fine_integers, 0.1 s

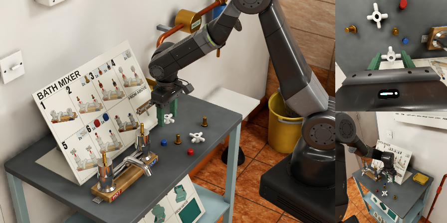R 513 177 68, 0 0 -100, -18 98 0, 57. Base. Camera -500 1161 1046, 59 -58 -56, -70 -72 0
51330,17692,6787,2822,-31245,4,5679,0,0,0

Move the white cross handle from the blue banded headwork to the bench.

51755,16484,3386,2818,-31284,50,4688,-6,-3,-1
